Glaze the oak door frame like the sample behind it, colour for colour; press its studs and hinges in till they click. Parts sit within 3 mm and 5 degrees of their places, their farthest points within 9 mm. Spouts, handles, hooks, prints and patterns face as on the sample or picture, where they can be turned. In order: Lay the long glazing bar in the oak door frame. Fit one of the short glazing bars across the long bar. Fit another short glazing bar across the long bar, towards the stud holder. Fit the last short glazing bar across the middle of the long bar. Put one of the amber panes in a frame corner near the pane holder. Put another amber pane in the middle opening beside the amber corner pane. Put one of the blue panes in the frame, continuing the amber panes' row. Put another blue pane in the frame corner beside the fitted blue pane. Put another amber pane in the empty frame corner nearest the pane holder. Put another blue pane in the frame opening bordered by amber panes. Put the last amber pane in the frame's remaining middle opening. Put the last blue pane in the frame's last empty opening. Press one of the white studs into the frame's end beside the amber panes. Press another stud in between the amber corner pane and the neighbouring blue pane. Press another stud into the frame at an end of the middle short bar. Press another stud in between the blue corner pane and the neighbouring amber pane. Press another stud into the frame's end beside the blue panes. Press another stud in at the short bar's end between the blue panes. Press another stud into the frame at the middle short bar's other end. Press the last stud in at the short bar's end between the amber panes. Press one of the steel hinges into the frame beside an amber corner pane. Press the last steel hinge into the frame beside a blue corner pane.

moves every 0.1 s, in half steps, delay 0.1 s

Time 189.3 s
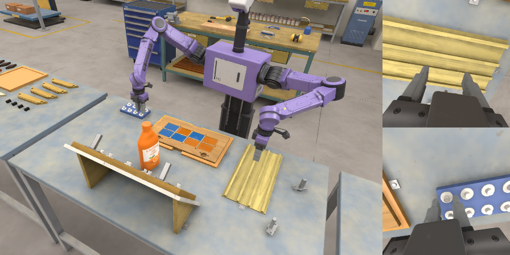C538 R434713553500600500411500546026e456605613 L587698451500600500546500589067e662627485

hold
hold
hold
R500500500500500500474
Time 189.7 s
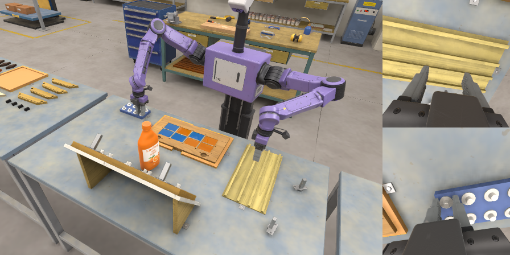C538 R433716552500600500411500546026e455606612 L586698451500600500546500589067e662627485

hold
hold
hold
R503496500
R508468497e508486514
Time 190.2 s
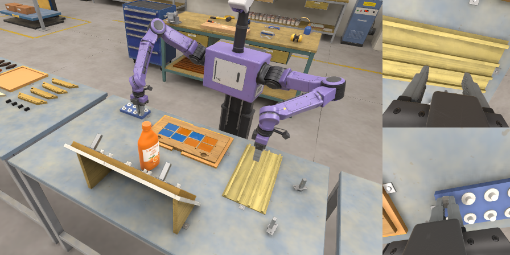C538 R433716552500600500411500546011e455606612 L587698451500600500546500589067e662627485

R519438489e517472517
R550434467e524462500
R582450449e528460470
R606474435e530464442
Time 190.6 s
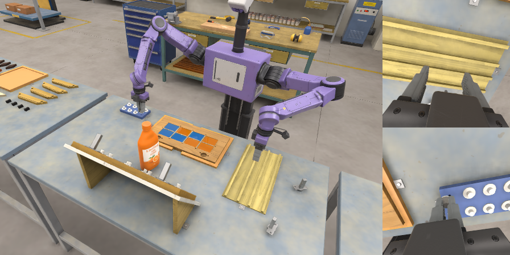C538 R436709550500600500411500546011e457602614 L586697451500600500546500589067e661627485

R613490428e531468429
R616498428e532474424
R616500428e535478421
R617500430e538482419
